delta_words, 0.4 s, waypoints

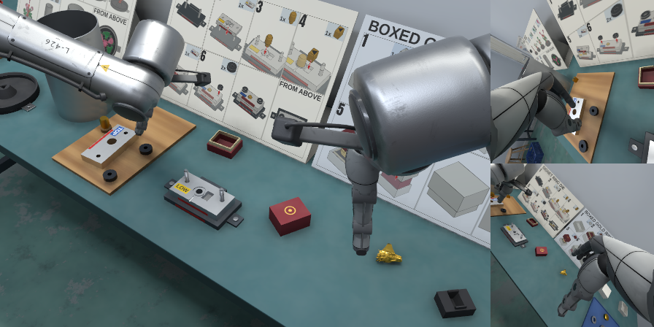R 126 406 375, 0 100 0, 28 0 96, 104, tips 9 -10 133, 25 112 135, 7 113 135, -11 113 131. L -204 586 742, -25 96 -7, 29 0 -96, 14, tips 15 -27 133, 17 -67 134, 7 -47 79, -10 -43 70. Base. Camera 688, 0 69 73, 100 1 0

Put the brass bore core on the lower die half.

R right 0 L left 81 down 14 away 74 tipnear 1 cw 26 tipleft 12 open 7t500502501i499491502m500500502r500500502
